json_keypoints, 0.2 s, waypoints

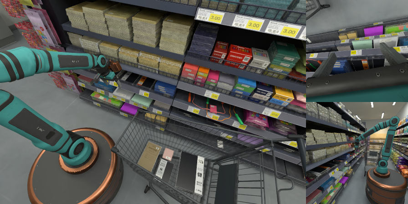R 522 12 774, 22 -17 -96, -12 97 -20, 110. Base. Camera -10 -597 1497, 57 29 -76, 50 -87 4
{"arm": {"points": [495.9, 32.0, 888.8, 529.9, -51.6, 786.4, 514.6, 74.9, 760.6]}, "base": [0.0, 0.0, 0.000]}

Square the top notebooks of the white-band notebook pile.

{"arm": {"points": [497.5, 102.3, 867.3, 538.9, 16.5, 769.6, 525.0, 142.3, 739.8]}}
